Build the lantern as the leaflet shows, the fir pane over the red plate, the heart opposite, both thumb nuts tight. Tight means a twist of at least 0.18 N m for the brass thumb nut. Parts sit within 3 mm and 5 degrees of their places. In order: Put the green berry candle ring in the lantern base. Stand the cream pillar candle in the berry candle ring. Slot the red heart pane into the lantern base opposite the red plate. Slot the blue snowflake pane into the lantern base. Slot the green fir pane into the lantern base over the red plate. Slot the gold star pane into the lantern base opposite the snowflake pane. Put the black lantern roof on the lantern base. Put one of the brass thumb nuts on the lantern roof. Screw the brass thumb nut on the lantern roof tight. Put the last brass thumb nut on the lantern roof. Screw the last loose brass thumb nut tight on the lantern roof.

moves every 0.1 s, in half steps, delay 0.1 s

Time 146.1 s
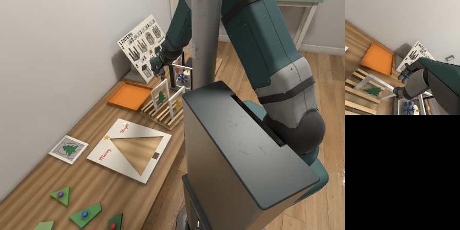C548 R471640436505599513432494573022t516528624i521565625m504565625e524525360

R480504474502478488500
R488504485502488492500
hold
R498500499500500500500
hold
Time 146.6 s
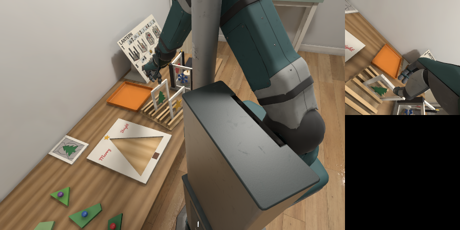C548 R468641432512598516423499564022t516528624i521565625m504565625e522525359

hold
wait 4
R529488517499510502500
R560478533496518503500
R575476539496522503500
R574476536496522503500
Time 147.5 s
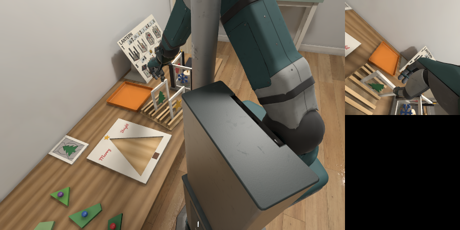C548 R476638436511598514429499570022t516528624i521565625m504565625e527523359

R566478529496520503500
R557482525497516501500
R542488519497510501500
R525492513500506500500
R512496506500504500500
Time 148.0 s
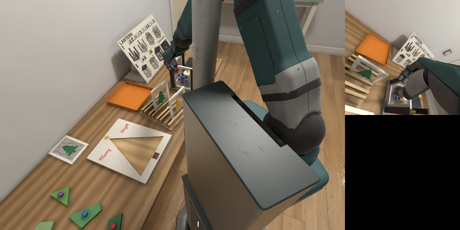C548 R490633443511599509440499580022t516528624i521565625m504565625e533521359

R506498501
hold
hold
B500500501
B503500509
